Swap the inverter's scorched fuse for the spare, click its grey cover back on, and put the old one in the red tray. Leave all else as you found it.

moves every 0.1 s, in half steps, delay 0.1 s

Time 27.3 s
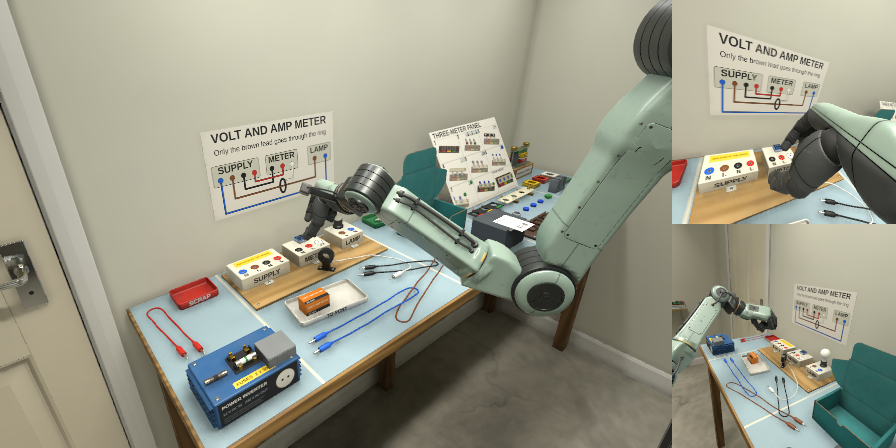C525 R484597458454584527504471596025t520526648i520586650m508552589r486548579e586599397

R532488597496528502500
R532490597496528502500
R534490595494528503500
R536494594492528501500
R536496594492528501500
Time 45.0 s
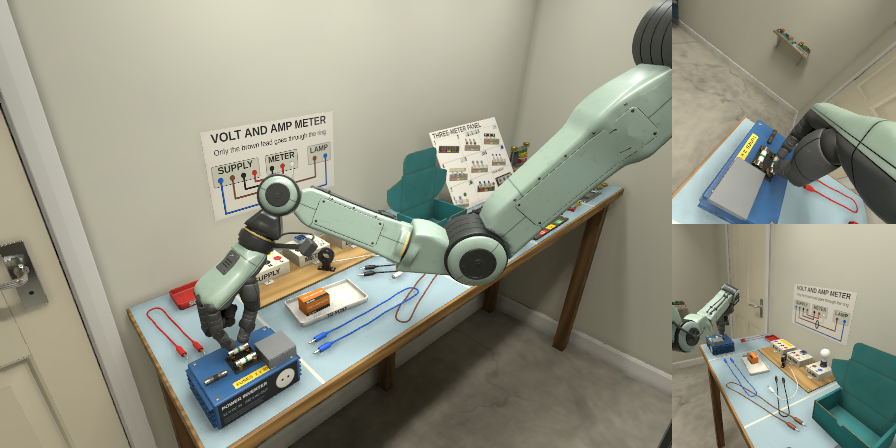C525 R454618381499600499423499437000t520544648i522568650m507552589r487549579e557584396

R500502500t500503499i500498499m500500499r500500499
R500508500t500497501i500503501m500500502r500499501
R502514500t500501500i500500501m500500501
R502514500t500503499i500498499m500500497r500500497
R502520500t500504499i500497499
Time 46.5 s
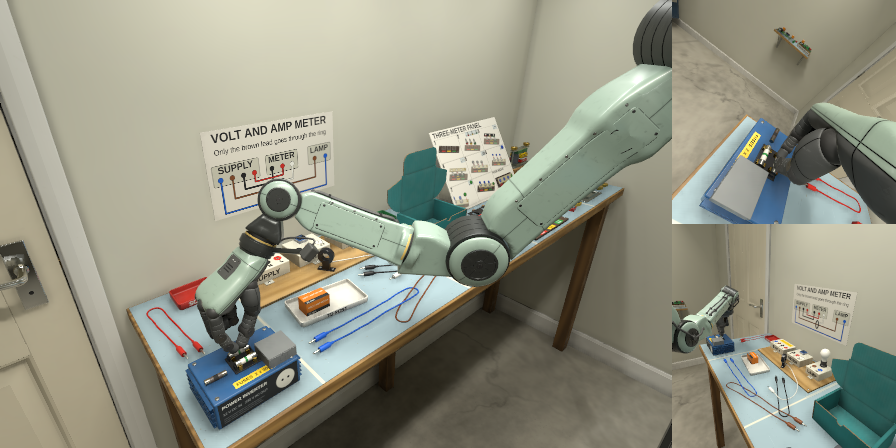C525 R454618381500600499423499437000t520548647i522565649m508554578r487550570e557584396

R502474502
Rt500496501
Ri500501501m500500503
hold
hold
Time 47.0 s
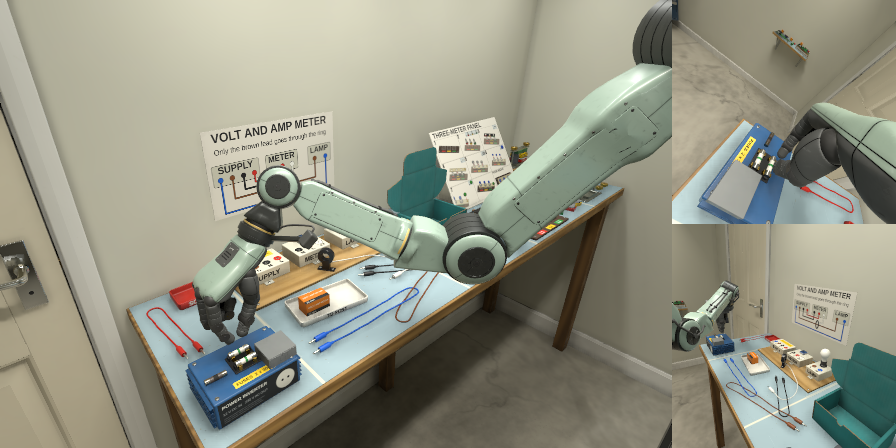C525 R454614381499600499423499437000t519543648i522569650m508552589r487548580e556583396

R502498500
hold
hold
hold
R498500500
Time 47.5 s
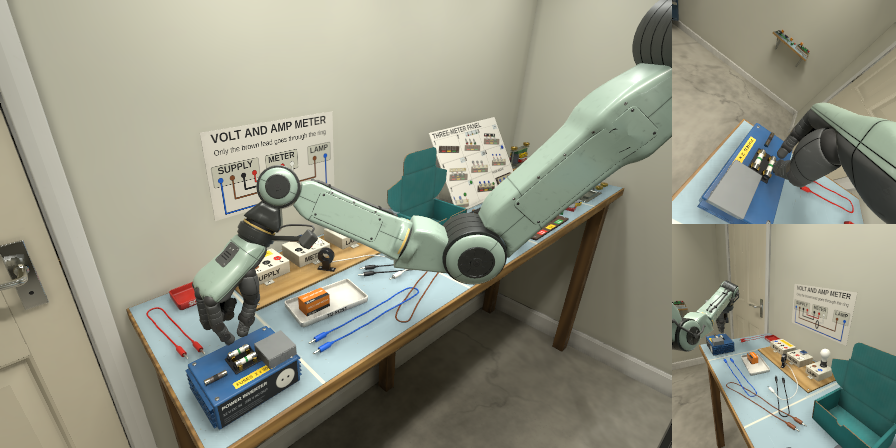C525 R454614381499600499423499437000t519543648i522569651m508552589r487548580e556583396

hold
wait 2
Rt500499501i499503501
Rt499487503i498517503
Rt500472503i498534502
Rt501456500i499542499
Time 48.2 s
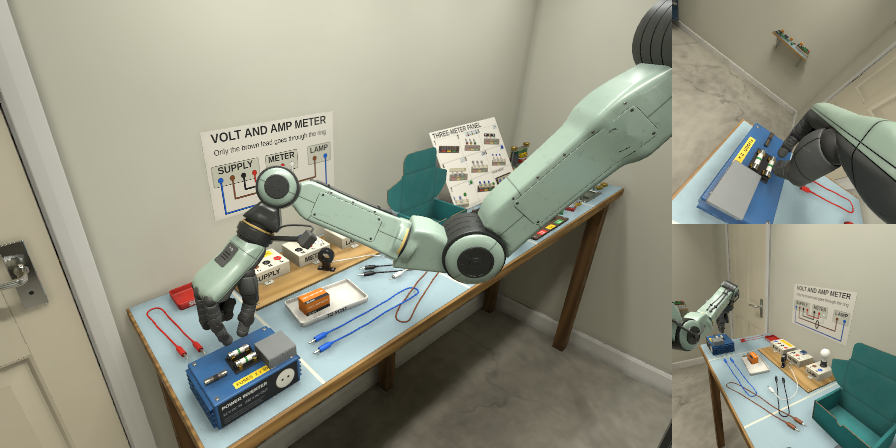C525 R454614381499600499423499437012t519536651i520580653m508552589r487548580e556583396

Rt502463498
Rt501476497i500522495
Rt500487497
Rt499492498
Ri500506498
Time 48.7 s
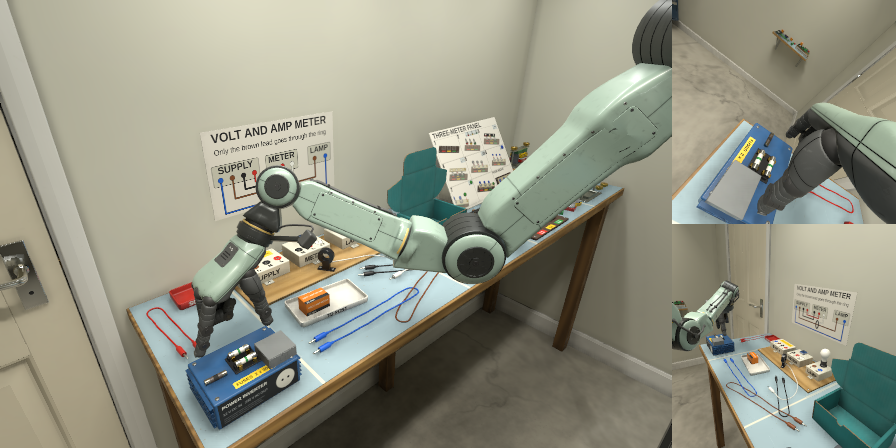C525 R454614381499600499423499437077t520491649i519620650m508552589r487548580e556583396

hold
hold
R506502501500516500500t500503501i500497501
R512502501500532500500t500506501i500493500
R516502500500536500500t500509501i500490500
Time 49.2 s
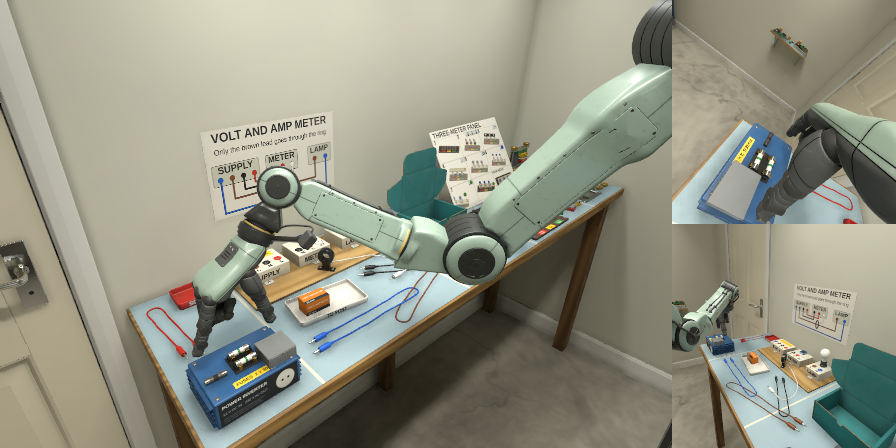C525 R454614382500600499417499444078t519489648i520620650m508552589r487548580e559585395

R516502502500536500500t500510500i500490499
R514502502500536500500t500510500i500491500
R512502501502536500500t500511500i500491499
R514504500502536500500t500510500i500490494
R514502500500536500500t500510496
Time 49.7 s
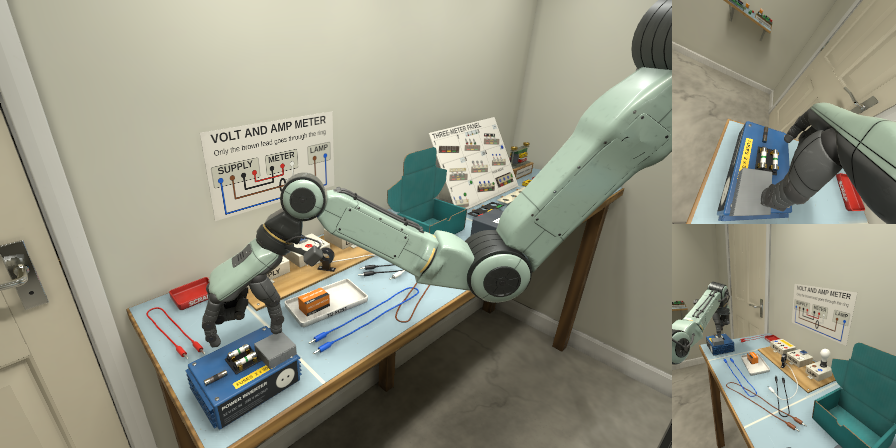C525 R459615382499600500402499479050t520507649i520600648m508552589r487548580e567591391

R514502502500536500500t500510489i500495492
R514502502502536500500t501506494i500499499
R514504502502536500500t500502504i501494497m500500498r500500498
R512502501500536500500t500499501i500499496m500500501r500500501
R514504500500536498500t500501496i500501500r500500501
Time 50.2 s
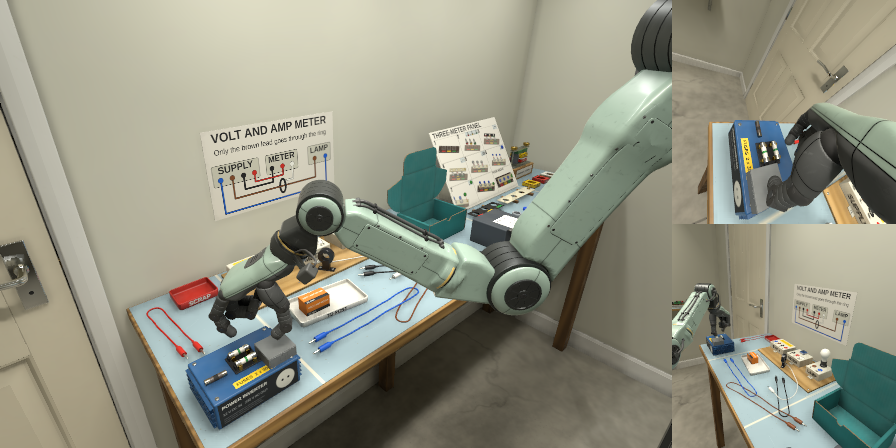C525 R462616382499600500401499512038t520516646i520593641m508552588r487548579e572594387

R514504500502536498500t500505493i500501502m500500499r500500499
R514502502502536500500t499499497i500500498m499500500r500500499
R514502500500536500500t500499500i500500499r500500501
R514502500500536500500t500501500i500498499m500500499r500500499
R514502500500536500500t500500498i500500499m500500501r500500501
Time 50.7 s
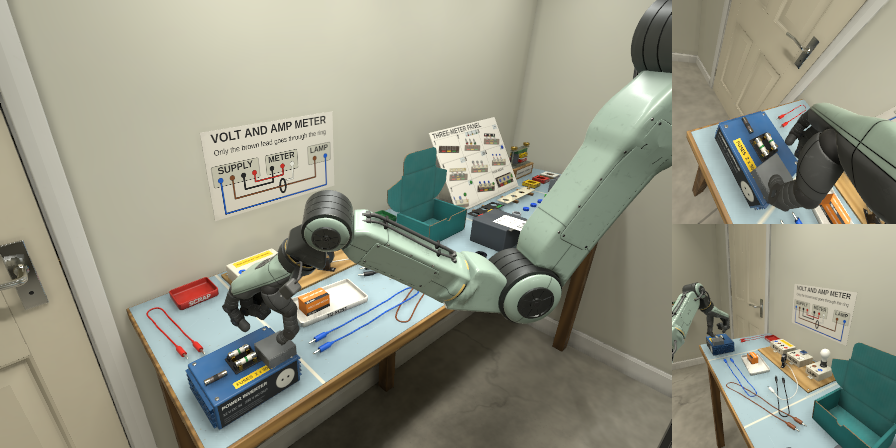C525 R467616383499600500411500546037t520517640i520594640m507552589r487548580e574594383

R514502502502536498500t500501500i500499499m501500500r500500499
R512502503502534498500t500503500i501497499m500500497r500501497
R512502501500536500500t500500498i500501499m500500501r500500501
R514504500500534500500m500500501r500500502
R508502501500520500500m500500502
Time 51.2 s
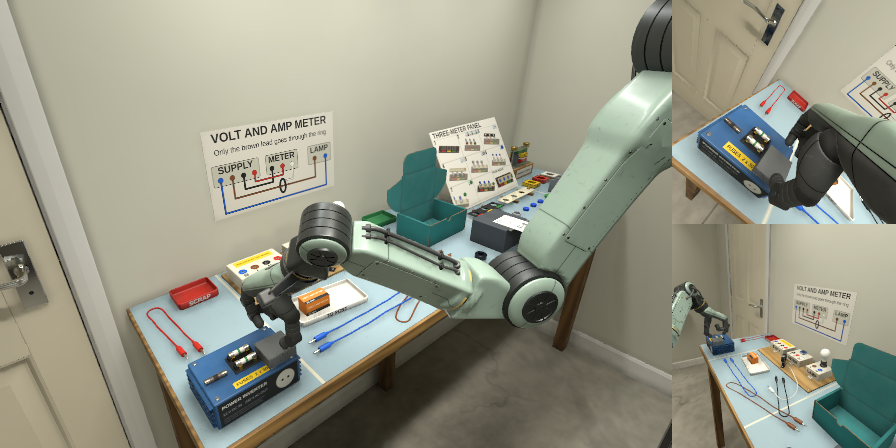C525 R470617383499600500432500574034t520520638i521593638m508552589r487548579e572593380

Ri500501500
hold
hold
hold
R500512502
R498526502
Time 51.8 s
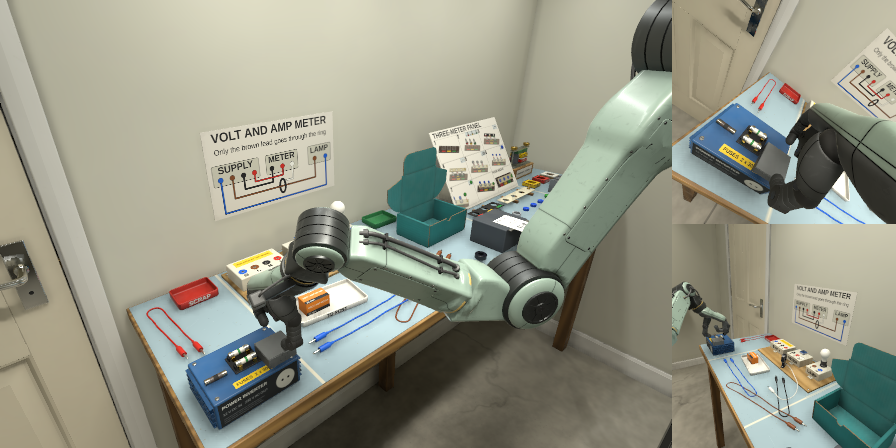C525 R471619383500600500437500577036t520518637i520594638m508552589r487549580e572593379

R498532502
R498530500
R500526500500502500500
R502520500
hold
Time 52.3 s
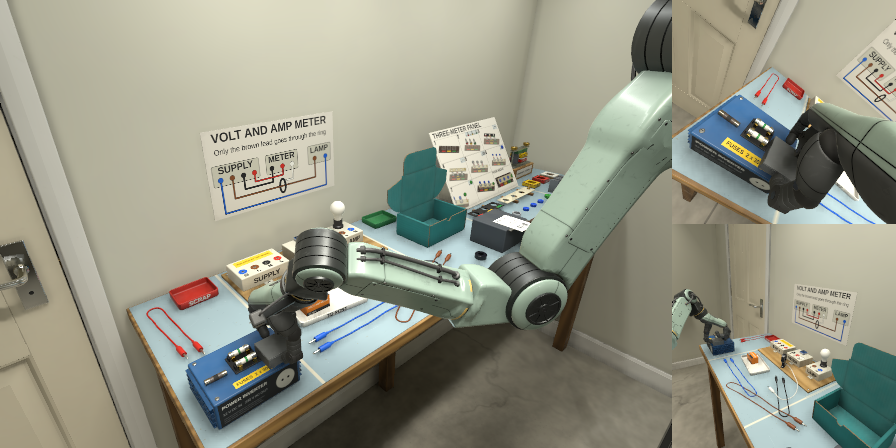C525 R471626384500600500437500578036t520518637i520594638m508552589r487549580e574594380

R500502500
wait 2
R500500500t501503494i501497494
Rt502505492i502495492
Ri501496494
Rt500501499i499500500
Rt499505502i500493500m500500498r500500498
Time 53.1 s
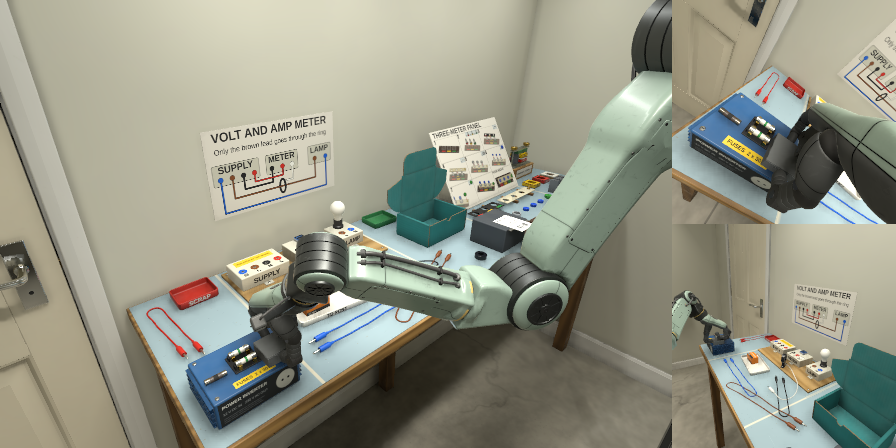C525 R471626384500600500437500578030t522522629i522591631m508552589r487549580e574594380

Rt500513500i502486497m500500496r500500496
Rt501519497i503481494
Rt502519496m500500496r500500496
Rt502519495i503482493m500500496r500500497
Rm500500496r500500497
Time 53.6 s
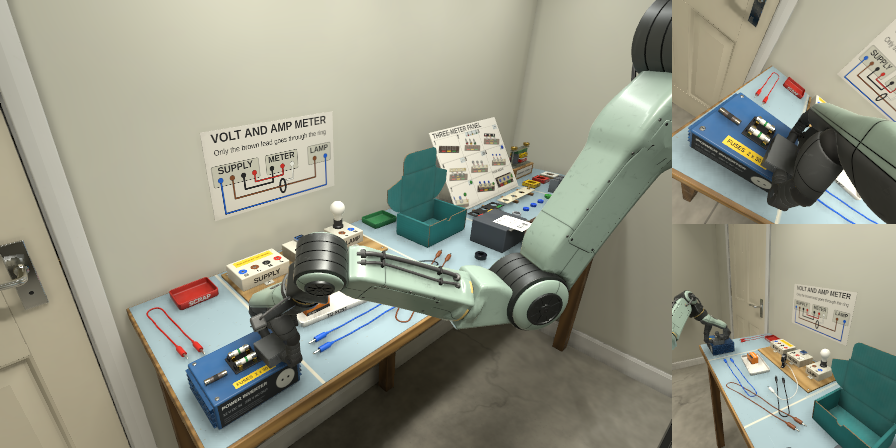C525 R471626384500600500437500578028t521524632i522589632m508552584r487549575e574594380

R500494500m500500496r500501497
R500482500i503483493m500500496r500501497
R500476500
R500478500t502518494m500501497r500501497
R500484500
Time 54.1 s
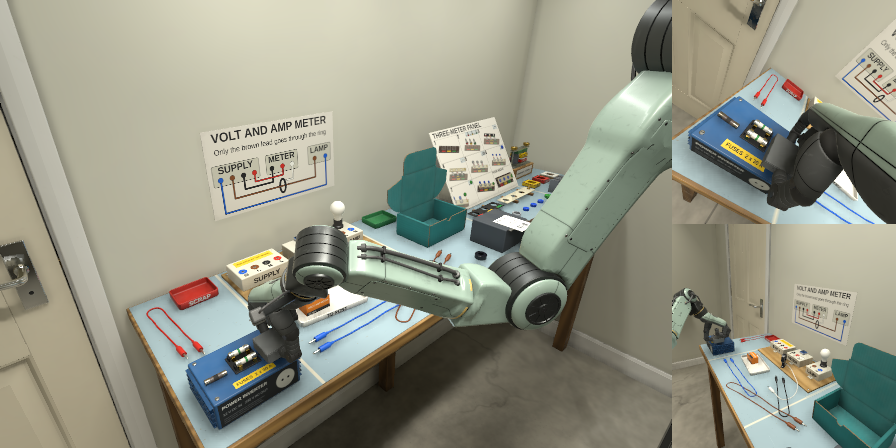C525 R471623384499600500437500578028t521524632i522588631m508552578r487550571e573593380

R500492500
Ri503483494m500501499r500501498
hold
hold
hold
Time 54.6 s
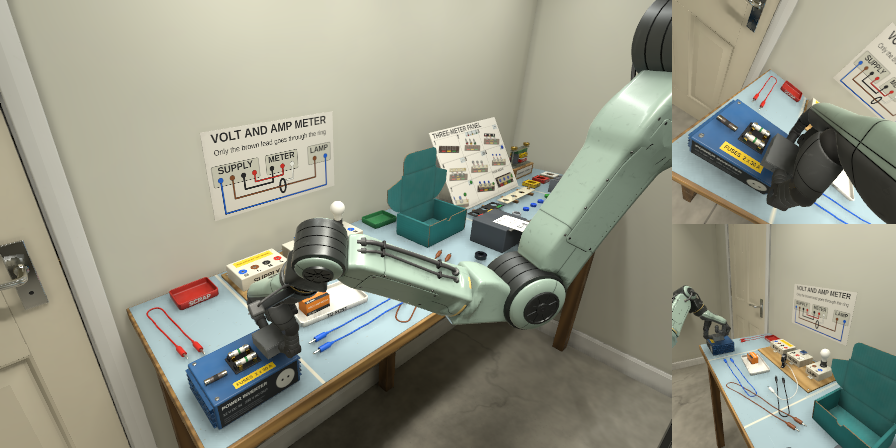C525 R471621383500600500437500578029t521524631i522588631m508554576r486551567e572593380

R481500496
R462500489500498500500
R450498486
R450500484
R460506487
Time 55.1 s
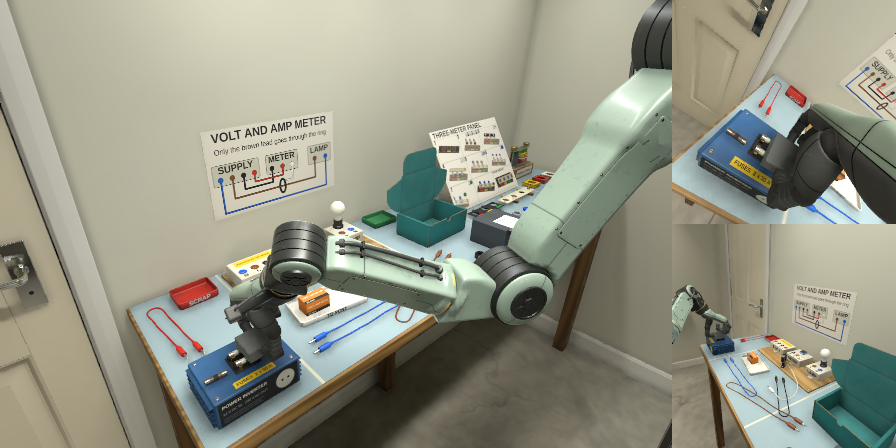C525 R461621381500600500437500577029t521524631i522588631m508554576r486551567e564588377

R473512493
R488518497
R496522500
R500520500
R500514500
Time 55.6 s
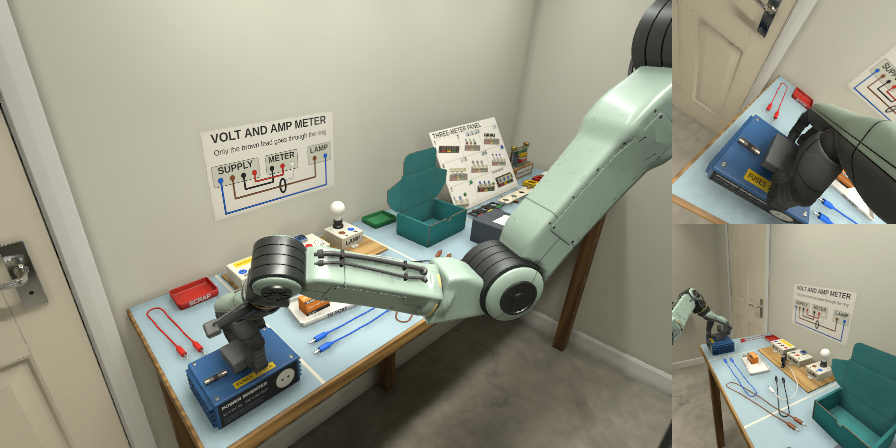C525 R457626380500600500437500577029t521524631i522588631m508554576r486551567e562586377

hold
hold
hold
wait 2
R500506500
R500512500
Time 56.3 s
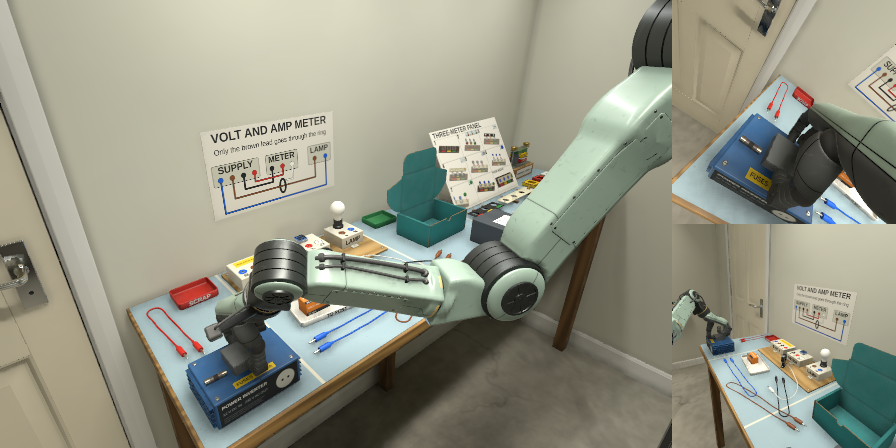C525 R457627380499600500437500577029t521524631i522588631m508554576r486551567e562587377

R500514500
R502518500
hold
hold
hold
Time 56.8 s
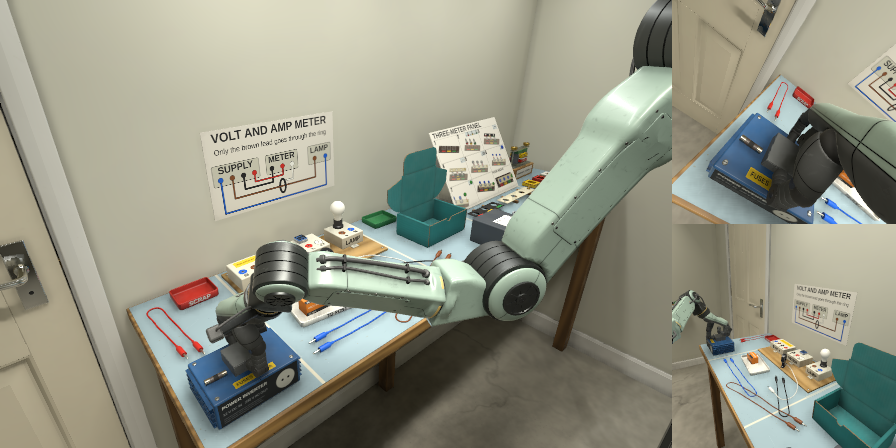C525 R457627380499600500437499577029t521524630i522588630m508554576r486551567e562587377

R500506500t501509499i501491498
R500498500t499500500i500499500
R500494500t500499501i500501500
R500492500t499500502
R500482500t497500503
R500470500t499500503i500501500
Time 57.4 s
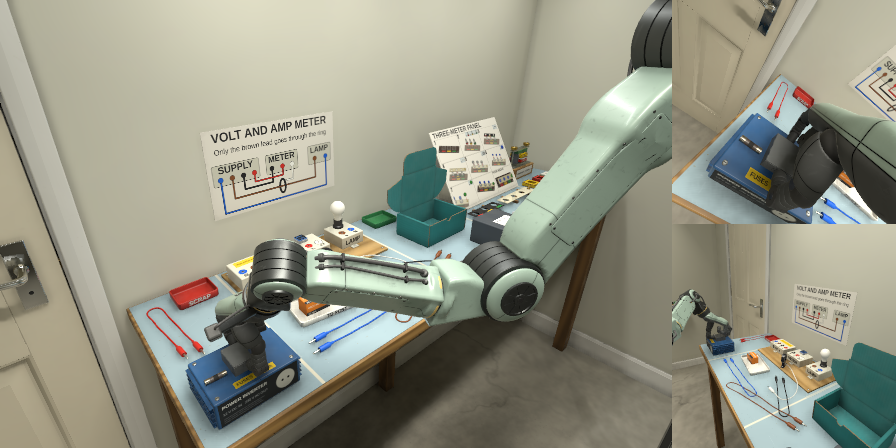C525 R457626380500600500437500577032t521521632i522590631m508554576r486551567e562587377

R500464500t499497507i499504506
R500468500t498496506i498504507m500499502r500499502
R500480500t500498502m500499506r500498506
Rt501500498m500498509r500497508
Rm500499509r500498508
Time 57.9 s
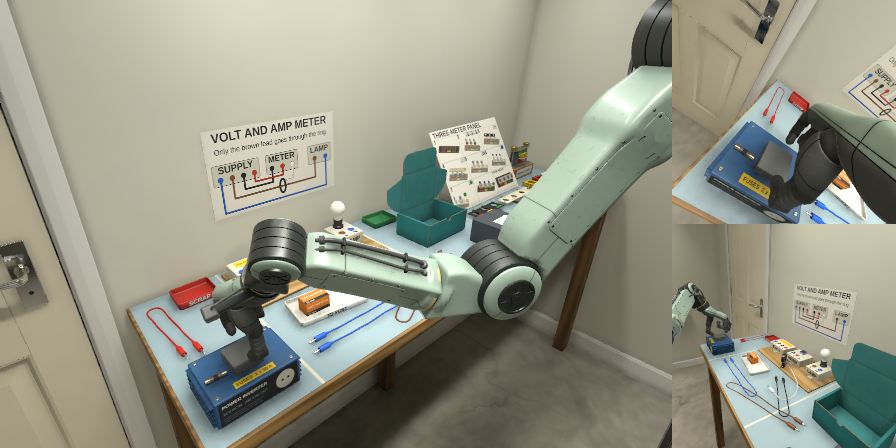C525 R457619379500600500436500577036t519518639i520594638m508553580r487550571e561586377

Rt501499499m500500507r500499506
Rr500500504
hold
Rm500500501
Rr500500501
R500500498t500502497i500498497
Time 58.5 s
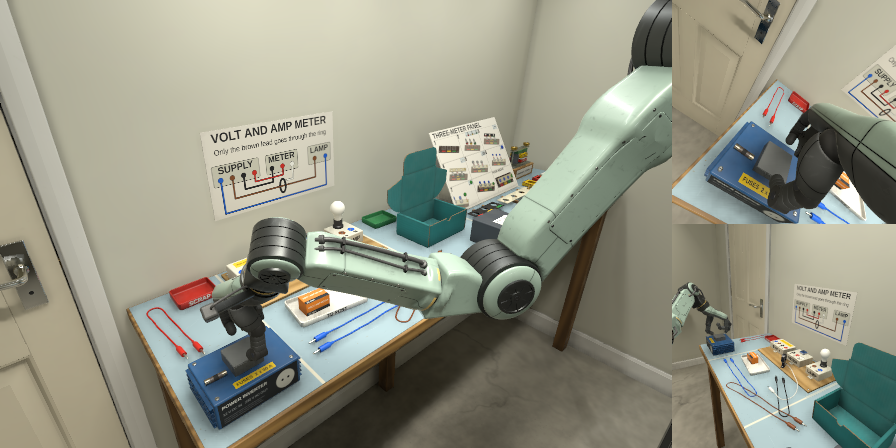C525 R457619380500600500436500577037t520518637i520594638m508552589r487548579e561586377

R490500487503500496500t502505492i502495493
R479500476505502493500t502508492i502492493
R472502469505504493500t502510495i502491496
R472504467505502493500t500509498i501490499
R474504469505502493500t500506500i501490500
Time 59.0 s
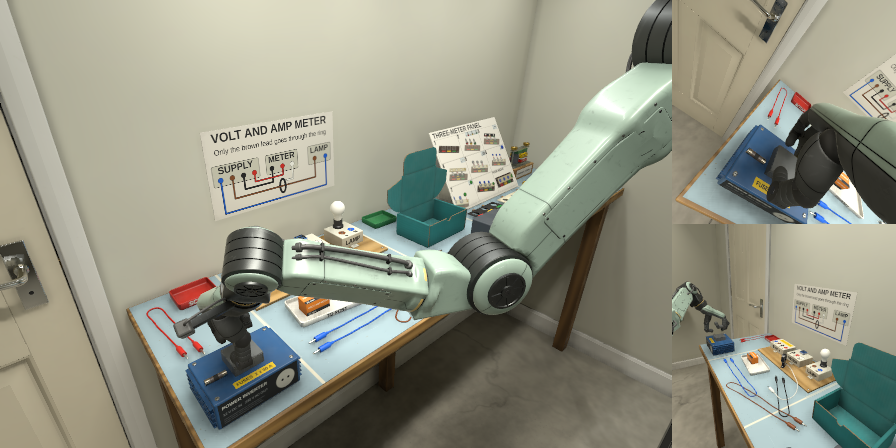C525 R452620373505600504438500578019t522529629i523582630m508552589r487548580e553578372

R479506474505502495500t500504500i500495500
R486512482504502498500t500505500i500496500
R493516491t500498500
R498510498t501503498i502492497m500500498r500501498
Rt500499500i500499500m500500501r500501500
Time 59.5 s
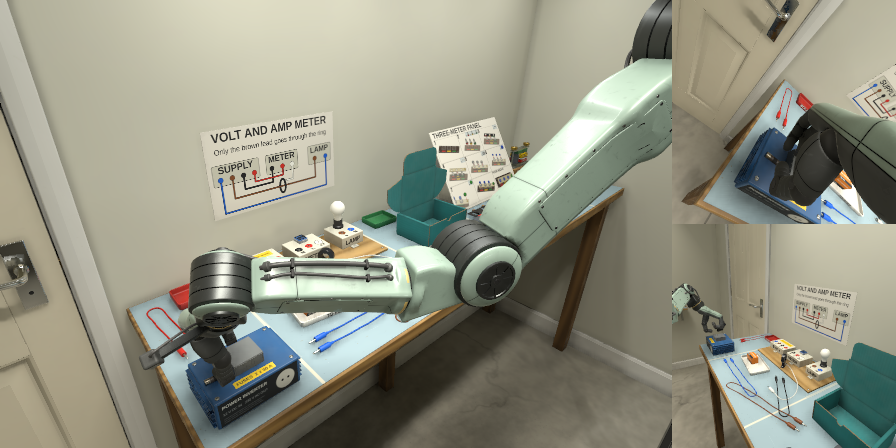C525 R448623369508599507439500579011t522533628i524574630m508552589r487548579e548573368

R500500500t500503501m500500501
Rt500502500i500499500m500500501
Rt501509496i502492496m500500497r500500497
Rt500502500i500501501m499500500r500499500
Rm500500501
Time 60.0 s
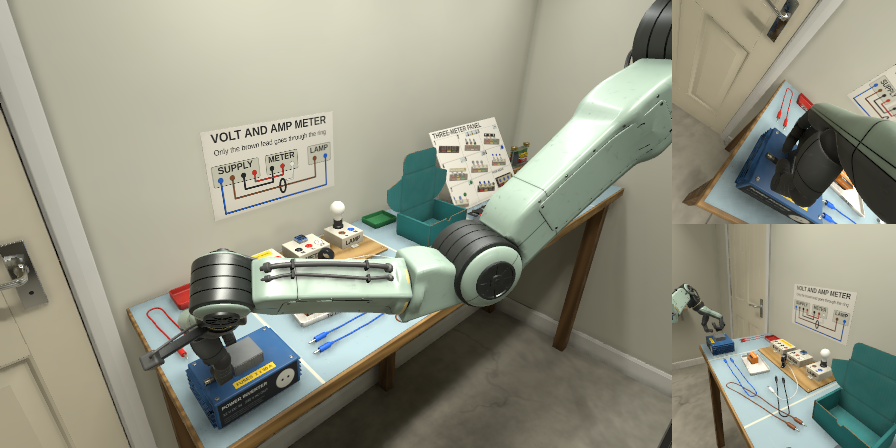C525 R448623369508599507439500579002t523540627i525569628m508552588r487549578e548573368

hold
R500502502i499502500
R500512500
R500524500
R500526500
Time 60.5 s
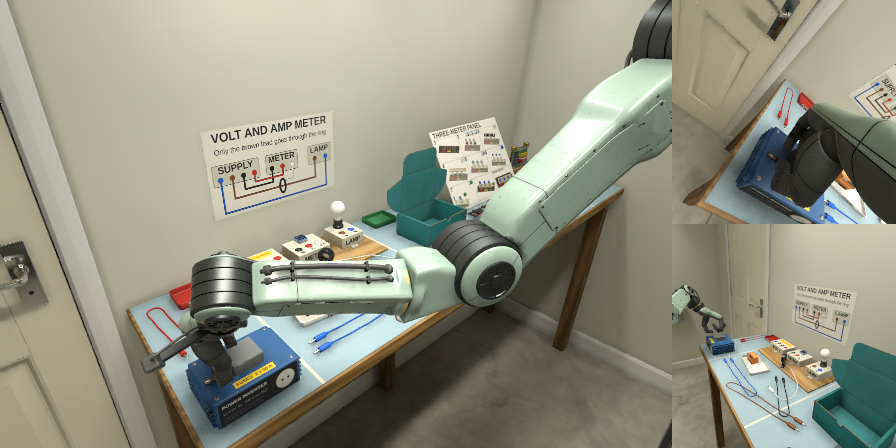C525 R448625369508599507439500579007t523538629i524575630m508552590r487548580e548573368

R500522500
R502514500
hold
hold
hold
Rt500502500i500499500
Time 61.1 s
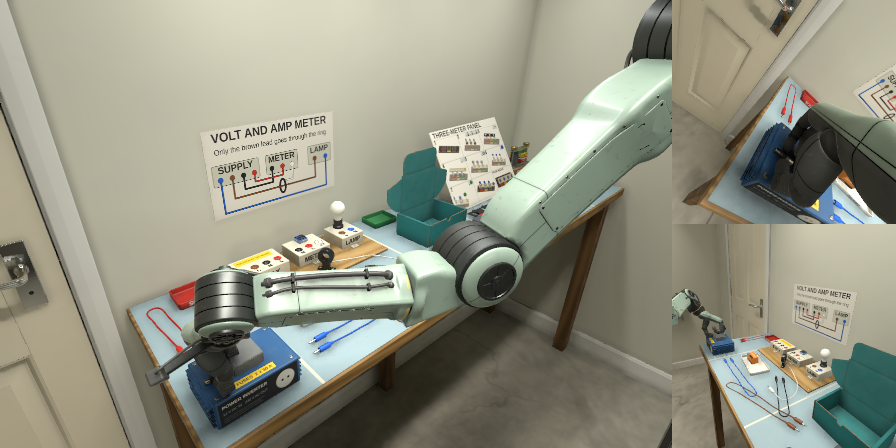C525 R448629369508599507439500579007t523538629i524575630m508552590r487548580e548573368

Rt500506500i501495500
Rt500505500
Rt500504500i501495500
Rt500502500i500495500
Rt500502500i500495500
Rt500499500i500500499
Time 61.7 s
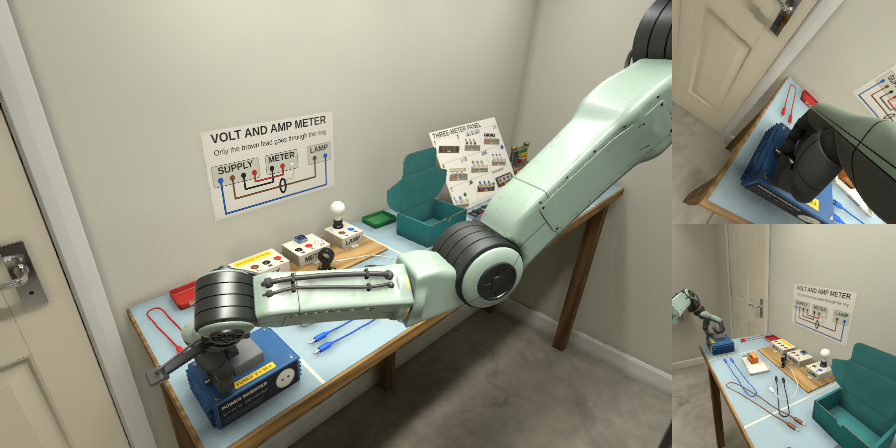C525 R448629369508599507439500579000t523544629i524568631m508552590r487548580e548573368

Rt500502498i500498498m500500499r500500499
Rt501505497i501496497m500499496r500500496
Rt501506496i501494497
Rm500500496r500500496
Rt500506497i501494497m500500496r500500497
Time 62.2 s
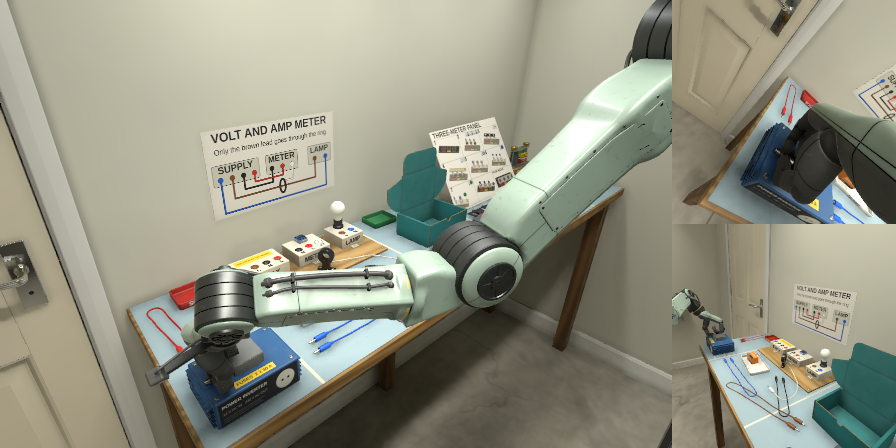C525 R448629369508599507439500579000t523544628i525567630m508552586r487548576e548573368

Rm500500496r500500497
Rm500500496r500501497
Rm500500496r500501497
hold
Rm500500497r500501497
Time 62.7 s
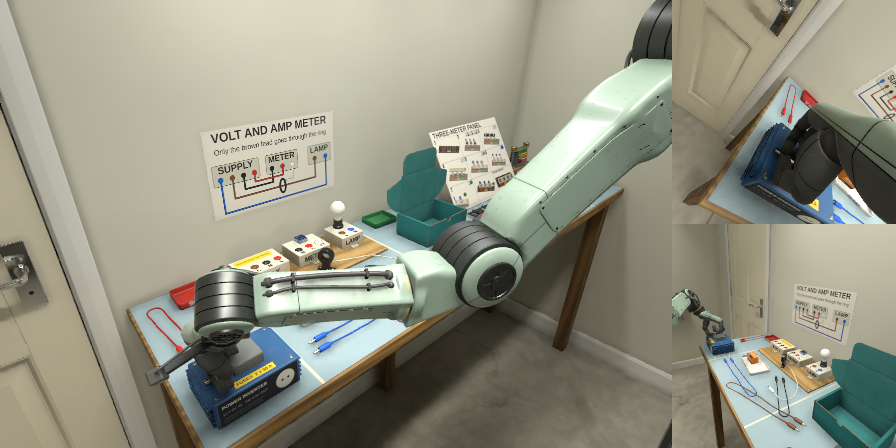C525 R448629369508599507439500579000t522544628i525567630m508552580r487549571e548573368

R500498500
R500484500m500501498r500501498
R500468502
R504452501500496504500t501506498i501493497m500502499r500502499
R510444501499492510500
